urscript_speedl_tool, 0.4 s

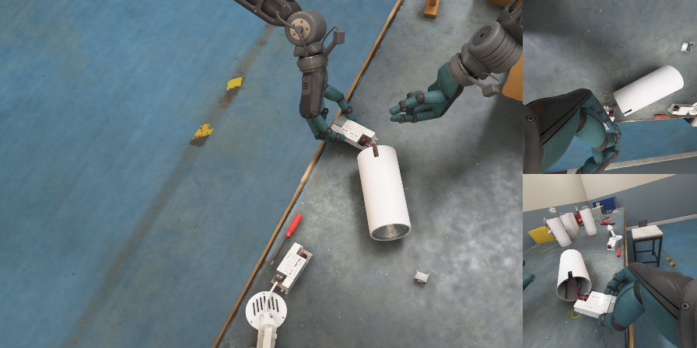R 74 1312 846, 62 71 -33, -56 12 -82, 34, tips 16 21 124, 25 70 125, 7 70 125, -10 44 56. L 175 1208 805, -97 17 -19, -16 -98 -8, 4, tips 15 -34 124, 15 -61 125, 7 -44 75, -10 -40 66. Base. Camera 1352, -7 87 49, 100 8 0

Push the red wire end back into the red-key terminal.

speedl(in_tool([-0.013, -0.029, 0.028, -0.40, -0.17, 0.15]), a=5) # right
rq_move(206) # right
set_thumb([-0.003, 0.000, 0.000]) # right
set_index([-0.002, 0.002, 0.003]) # right
set_middle([0.000, 0.000, 0.000]) # right
set_ring([0.000, 0.000, 0.000]) # right
speedl(in_tool([0.000, 0.012, -0.006, 0.00, 0.00, 0.00]), a=5) # left
rq_move(246) # left
set_thumb([0.000, 0.000, 0.000]) # left
set_index([0.000, 0.000, 0.000]) # left
set_middle([0.000, 0.000, 0.000]) # left
set_ring([0.000, 0.000, 0.000]) # left
set_base([0.000, 0.000, 0.000])
